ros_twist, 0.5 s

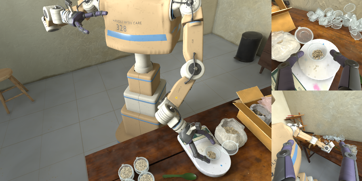R 274 -86 1213, 6 100 -7, 97 -7 -22, 126, tips 0 -74 146, 0 74 147. L 457 483 783, 9 83 -55, 99 -10 0, 75, tips 0 46 146, 0 -45 146. Camera 897 426 1458, -66 -38 -65, -42 90 -10

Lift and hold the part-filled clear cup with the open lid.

right_twist: {linear: {x: 0.000, y: 0.000, z: 0.000}, angular: {x: 0.00, y: 0.00, z: 0.00}}
right_gripper: {position: 0.126}
right_thumb: {thumb_x: 0.000, thumb_y: 0.000, thumb_z: 0.000}
right_index: {index_x: 0.000, index_y: 0.000, index_z: 0.000}
left_twist: {linear: {x: 0.000, y: 0.010, z: -0.014}, angular: {x: 0.00, y: 0.00, z: 0.00}}
left_gripper: {position: 0.072}
left_thumb: {thumb_x: 0.000, thumb_y: -0.005, thumb_z: 0.000}
left_index: {index_x: 0.000, index_y: 0.000, index_z: 0.000}
